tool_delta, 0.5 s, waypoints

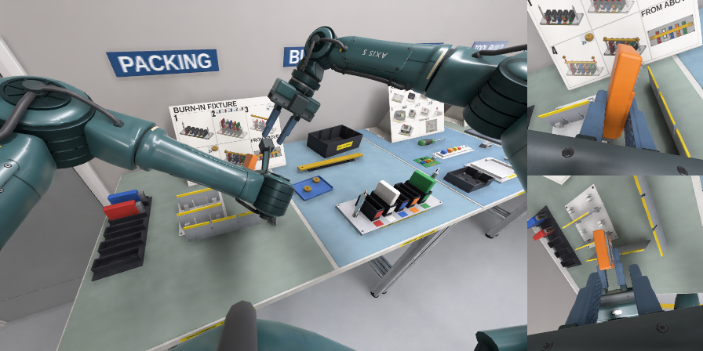R 25 214 437, -47 87 -13, 87 48 10, 34. L -49 317 404, -31 45 84, 87 48 7, 21. Base. Camera 485, 0 62 79, 100 0 0

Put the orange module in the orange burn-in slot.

R500483578501500503499 L500500500500500500487 B500500500
